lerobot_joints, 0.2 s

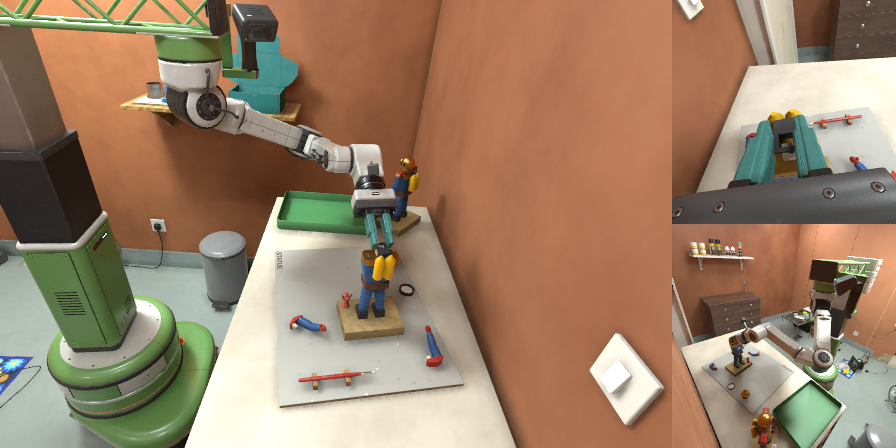R joints -40 64 91 127 110 44 2, 758 -315 262, 7 -87 -49, -100 -8 0, 24. Torso joints 506. Base. Camera 568 -935 699, 12 84 -53, 99 -10 6
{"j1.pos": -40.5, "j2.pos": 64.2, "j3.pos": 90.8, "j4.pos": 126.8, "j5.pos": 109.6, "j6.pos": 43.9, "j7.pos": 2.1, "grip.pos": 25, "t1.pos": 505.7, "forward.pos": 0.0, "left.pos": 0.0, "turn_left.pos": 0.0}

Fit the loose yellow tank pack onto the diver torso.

{"j1.pos": -41.3, "j2.pos": 63.6, "j3.pos": 91.2, "j4.pos": 126.9, "j5.pos": 109.4, "j6.pos": 43.2, "j7.pos": 3.2, "grip.pos": 0, "t1.pos": 505.7, "forward.pos": 0.1, "left.pos": 0.0, "turn_left.pos": 0.0}
